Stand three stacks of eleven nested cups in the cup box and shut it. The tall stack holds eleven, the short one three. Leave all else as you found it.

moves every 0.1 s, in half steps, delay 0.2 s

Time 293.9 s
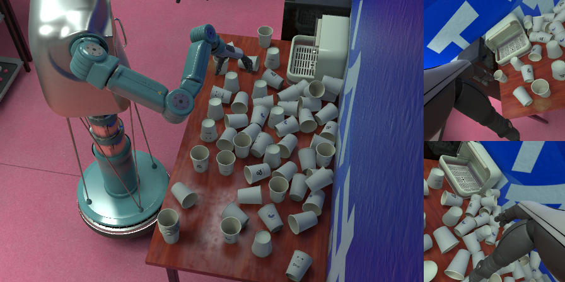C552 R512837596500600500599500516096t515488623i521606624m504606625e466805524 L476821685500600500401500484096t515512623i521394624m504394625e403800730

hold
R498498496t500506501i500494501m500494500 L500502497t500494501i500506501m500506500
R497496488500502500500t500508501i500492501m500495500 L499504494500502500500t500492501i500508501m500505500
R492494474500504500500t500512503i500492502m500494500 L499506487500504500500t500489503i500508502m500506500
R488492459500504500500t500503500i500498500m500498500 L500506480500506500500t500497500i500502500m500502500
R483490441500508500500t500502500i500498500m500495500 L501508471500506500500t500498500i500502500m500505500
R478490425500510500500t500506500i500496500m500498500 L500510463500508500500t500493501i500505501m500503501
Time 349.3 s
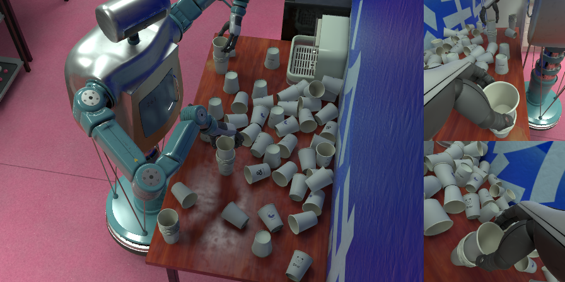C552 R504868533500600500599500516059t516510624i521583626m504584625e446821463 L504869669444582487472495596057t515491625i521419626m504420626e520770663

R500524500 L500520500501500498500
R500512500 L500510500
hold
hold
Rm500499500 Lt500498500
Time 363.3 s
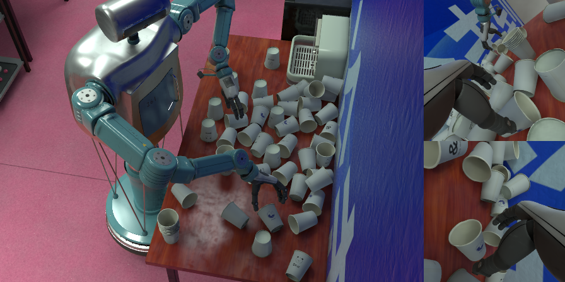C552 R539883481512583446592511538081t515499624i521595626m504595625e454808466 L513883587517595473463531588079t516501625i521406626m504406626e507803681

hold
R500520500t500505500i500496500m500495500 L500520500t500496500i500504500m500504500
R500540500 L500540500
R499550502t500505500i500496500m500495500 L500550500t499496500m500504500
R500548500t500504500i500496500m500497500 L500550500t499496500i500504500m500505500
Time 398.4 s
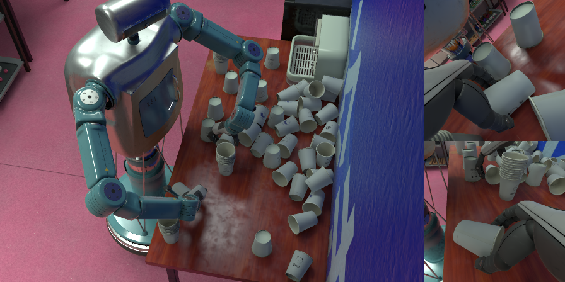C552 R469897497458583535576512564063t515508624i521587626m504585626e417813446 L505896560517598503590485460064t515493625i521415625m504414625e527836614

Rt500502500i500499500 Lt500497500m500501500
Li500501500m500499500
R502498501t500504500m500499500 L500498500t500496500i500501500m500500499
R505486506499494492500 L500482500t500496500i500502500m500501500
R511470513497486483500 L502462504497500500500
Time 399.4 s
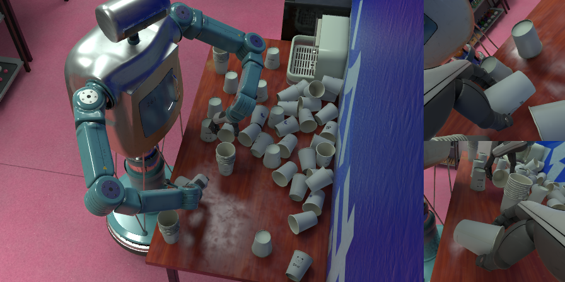C552 R473888502469591528567500575059t515510625i521584626m504584626e417810445 L506884564516599497591484462059t515491624i521417625m504417625e530832620

R518444526495474469500 L519442590471494506500
R520444524497474470500 L517448596468494507500
R520444524497476470500 L516450598466494505500
R520442524497476470500 L512454600465494507500
R518444523495476469500 L509458600465494507500
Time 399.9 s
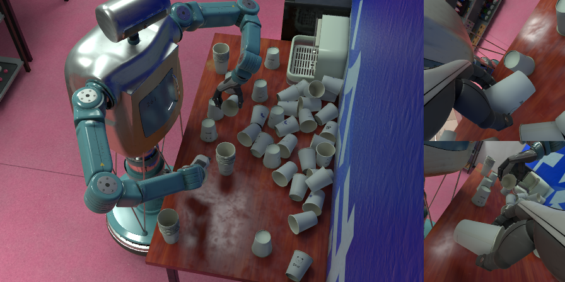C552 R479874508491598519545487588058t515510625i521584626m504583626e417805444 L511868586513595471594479472058t515491624i521418625m504417625e527818655

R520444524495476469500 L507460599466494505500
R520446524497474470500 L507462599466494505500e383374571
R520448524497474470500e513482502 L503466598466492505500e386398546
R520452524497476470500 L501468597465492504500e392424530
R520454524495476469500 L497472596465494504500e407450519
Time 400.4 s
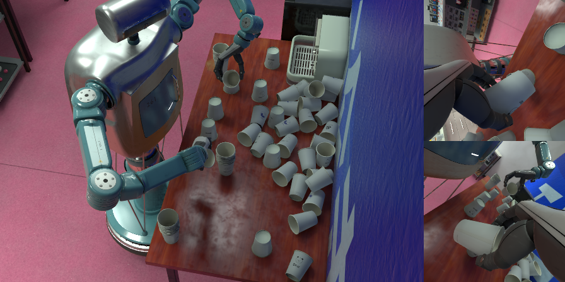C552 R485859514515598516519482596058t515510625i521584626m504583626e419800444 L512857611511581443596477485058t515491624i521418625m504417625e499785685

R518458523495476469500 L494476597464496506500e423474514
R521462522497476470500 L491480595464496506500e439490510
R521468522497476470500 L488484595466494505500e454500509
R521474522495476469500 L485488595466494505500
R521480522495476469500 L481492595466494505500
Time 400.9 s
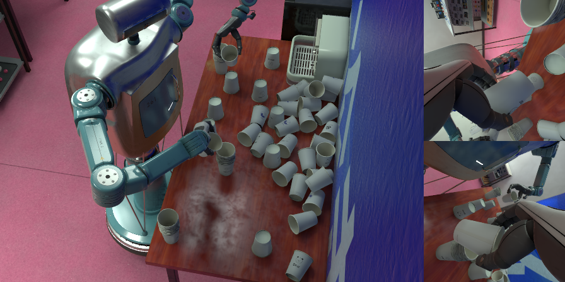C552 R492847521538591518492484598058t515511625i521584626m504583626e422797445 L511849636512559420598479499058t515490624i521418625m504417625e476773691

R521492522497476470500 L481498592466494505500
R520500520495476469500 L480504586468496504500
R520510520495474469500 L479510576470496503500
R522520521495476469500 L480514565475496504500
R522530521497476470500 L485520548482498504500
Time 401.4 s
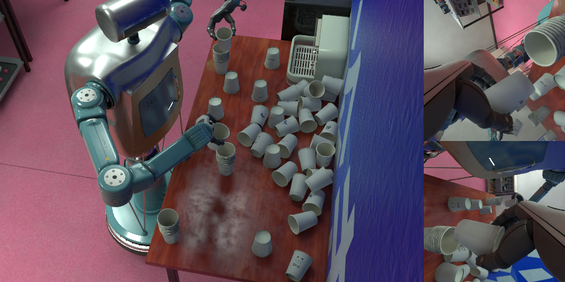C552 R498843527558578525466494594058t515511625i521584626m504583626e426800447 L505847661515532407598485511058t515490624i521418625m504417625e472777693

R519536518495478472500 L490524535489498502500
R513538512497486480500 L493528520494500501500
R505536506499492492500 L497530508497500500500
R500524503500498497500 L499520502
hold
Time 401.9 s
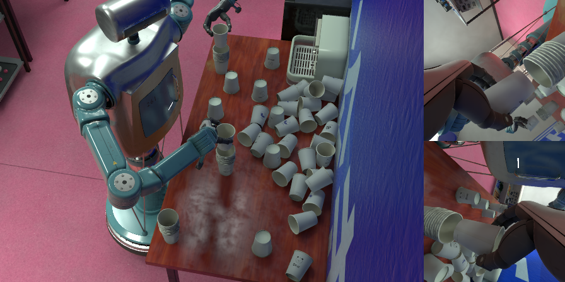C552 R503851532568564535450507586058t515511625i521584626m504583626e430809450 L502853671517520403598489515058t515490624i521418625m504417625e478786693

hold
L500500500
R501502498 L500502500
R503512500 L503512500
R503526500 L503526500
R501540498 L503538500
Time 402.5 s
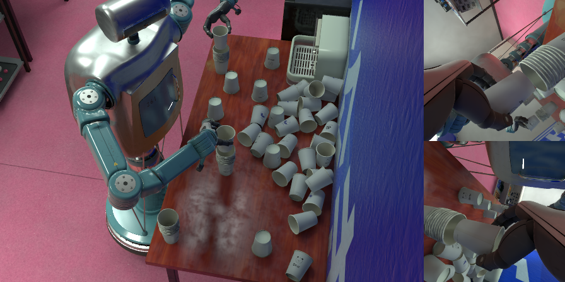C552 R503854532569564535450507586058t515511625i521584626m504583626e430811450 L502855671517520403598489515058t515490624i521418625m504417625e480788693

R501548498 L503544500e540522489
R501546498 L503542500e548520485
R500540500 L500538500e546518484
R500530500 L499528502e538514485
R500520500 L499518502503500500500e530510489
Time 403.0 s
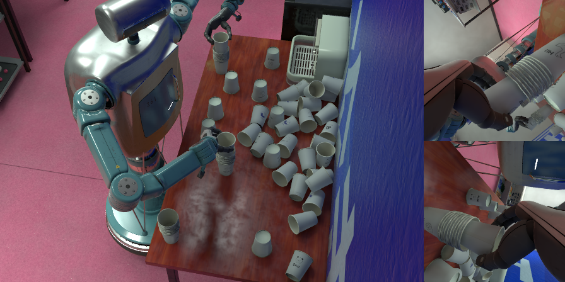C552 R503864532569564535450507586058t515511625i521584626m504583626e430817452 L503864671517520403598489515058t515490624i521418625m504417625e488793691

L500510500e515506496
Le503502500
hold
hold
R500500500i500499500 L500500500t501498500i500502500m500501500
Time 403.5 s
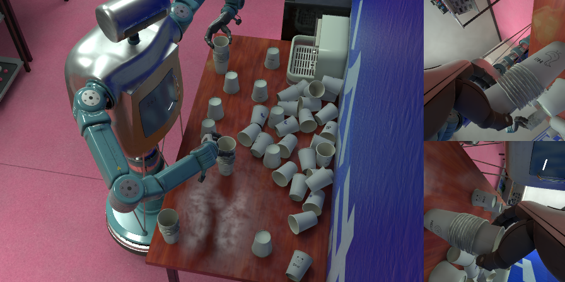C552 R504868532569564535450507586058t515511625i521584626m504583626e430819453 L503869671517521404598489515058t515490624i521418625m504417625e495795689

Rt500501500m500499500 Lt500499500i500501500
Rt500499500i500501500m500501500 Lt500501500i500499500m500499500
Rt500498500i500502500m500502500 Lt500502500i500498500m500498500
Rt500497500i500503500m500503500 Lt500502500i500497500m500497500
Rt500497500i500503500m500503500 Lt500503500i500497500m500497500
Rt500494500i500506500m500506500 Lt500506500i500494500m500493500
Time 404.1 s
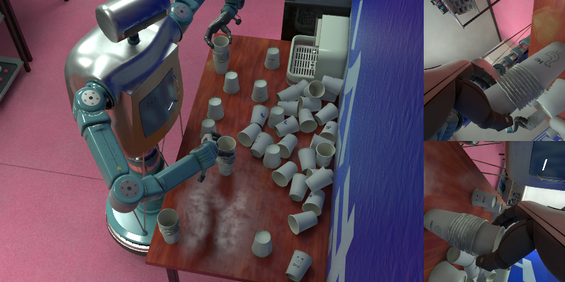C552 R503868532569564535450507586060t515509625i521585626m504585626e430819453 L503869671517521404598489515060t515492624i521417625m504416625e494795689

Rt500489500i500510500m500511500 Lt500511500i500489500m500489500
Lt500509500i500490500m500490500
hold
hold
hold
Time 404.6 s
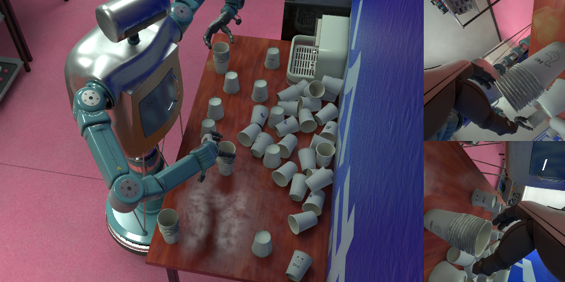C552 R503868532569564535450507586082t515498625i521596626m504596626e430819453 L503869671517521404598489515082t515502625i521405625m504405626e494795689

R500498500 L500498500
R500486500 L500486500
R498476499 L500474497499500502500
R495476494 L504472484500498507500e492478504
R489482487 L510476463502494514500e500472500
R479484475 L517476436504490525500e492470501
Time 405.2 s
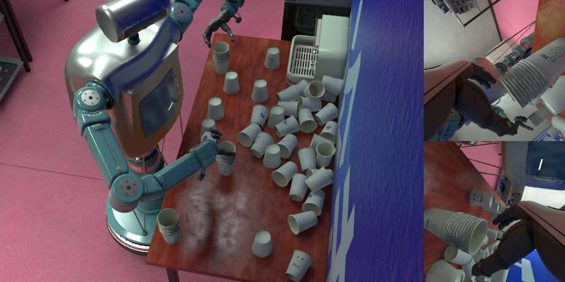C552 R503865532569564535450507586084t515497625i521596626m504597626e430818452 L503865670517521404598490515084t515503624i521404625m504404626e492793690

R467482464 L522472415505486531500
R455480450 L522466408505486534500
R446480439 L521464406506486536500
R437482427 L521464406505486538500
R433480422 L518464407506484536500
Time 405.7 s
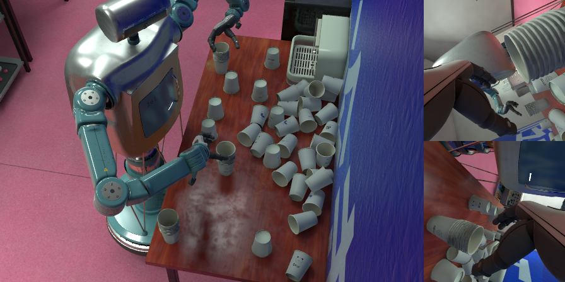C552 R495860522569564535450507586084t515497625i521596626m504597626e420814447 L508858650520530407596514525084t515503624i521404625m504404626e489785690

R430478420 L514464409506484536500
R430478420 L512468408506484536500
R430480422 L512472408506486536500
R431480421 L508476410506486536500
R430480420 L506482410506484536500
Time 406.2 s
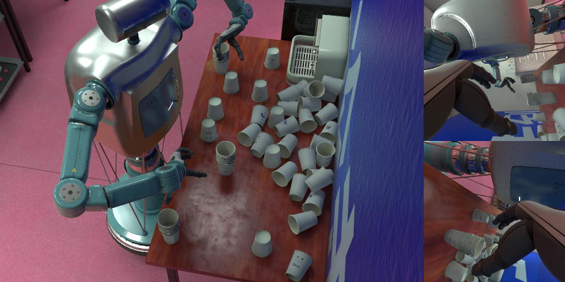C552 R476854501569564535450507586084t515497625i521596626m504597626e394808443 L512849626520542412582543539084t515503624i521404625m504404626e488779690

R430480420 L504486409506484536500e510514500
R431480421 L503490411504484535500
R432480419 L501492410504484535500
R432480419 L498494410506486536500
R430480420 L497496412506486536500
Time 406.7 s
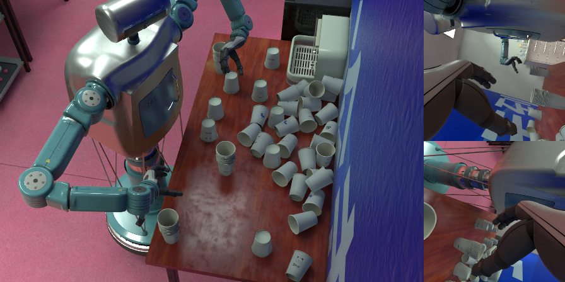C552 R457849479569564535450507586084t515497625i521596626m504597626e372800447 L514845602516553417557564552084t515503624i521404625m504404626e491781689

R430482420 L494500412506484536500
R431482421 L492502413506484536500
R432484419 L492504413506484536500
R432484419 L489506413506484536500
R438486428 L487508419505486534500
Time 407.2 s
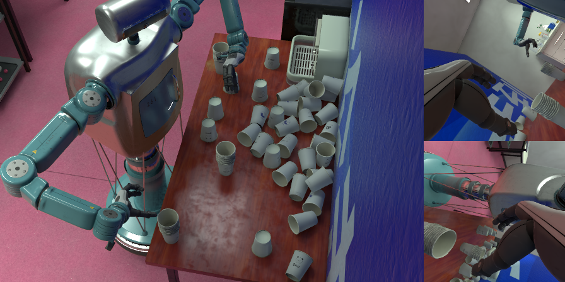C552 R439843458569563535450507586084t515497625i521596626m504597626e361794453 L512845578507561421525575561084t515503624i521404625m504404626e500790686

R447488437 L483510424505486531500
R459490451 L484510429506488529500
R470494463 L485512435506490526500
R477494471 L483512438504490525500e541548450
R482494477 L479514433503488530500e548546433
